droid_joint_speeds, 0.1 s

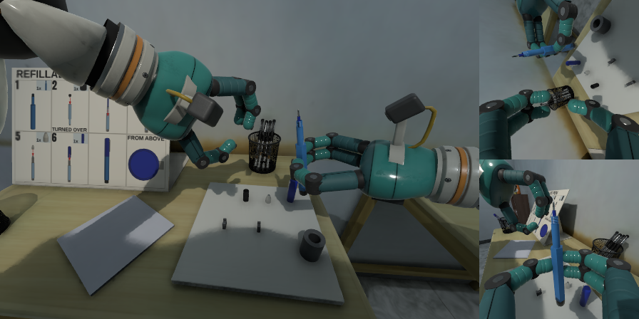R joints 37 61 -54 119 30 -4 111, 438 -54 155, 49 84 -22, 87 -49 7, 9, tips 0 -15 129, 12 11 129, -12 11 130. L joints 29 20 -19 131 32 -83 0, 444 33 188, 56 -57 -60, -39 46 -80, 23, tips 0 21 130, 12 -19 131, -12 -19 130. Torso joints 473. Base. Head 6 32. Camera 197 9 296, 85 9 -52, 10 -99 0

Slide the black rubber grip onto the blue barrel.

[1.05, 0.43, -1.09, -0.07, 0.27, 0.39, 0.17, 1.00, 0.000, 0.000, 0.000, 0.000, 0.000, 0.000, 0.000, 0.000, 0.000, 0.27, -0.51, 0.20, -0.41, -0.26, -0.92, 1.28, 0.82, 0.000, 0.000, 0.000, 0.000, 0.000, 0.000, 0.000, 0.000, 0.000, 0.000, 0.000, 0.000, 0.00, 0.00, 0.00]
